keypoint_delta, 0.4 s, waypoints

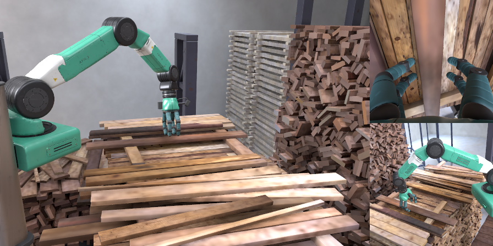R -51 464 1312, 7 97 -25, 25 -26 -93, 67, tips 18 -41 147, 18 42 147, -18 42 147, -18 -41 146. Camera 542, 0 31 95, 100 -2 0

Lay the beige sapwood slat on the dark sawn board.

R521443445499498503496505510t500500500i500500500m500500500r500500500
